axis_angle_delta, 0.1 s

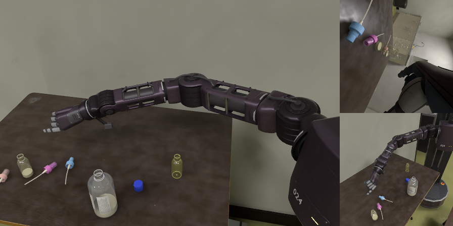R 676 -516 118, 56 -67 -48, 78 62 4, 61, tips 13 -11 103, 13 89 104, 5 37 63, -9 33 56, -18 32 51. Camera 495 290 731, -19 -77 -61, -97 24 0

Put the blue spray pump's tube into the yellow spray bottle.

position: -0.9 1.4 -3.5; rotation: 0.84 0.25 -0.48 30.4; gripper: 6.1; thumb: 0.0 0.0 0.0; index: 0.1 0.0 0.0; middle: 0.0 -0.1 0.0; ring: 0.0 0.0 0.0; little: 0.0 0.0 0.0
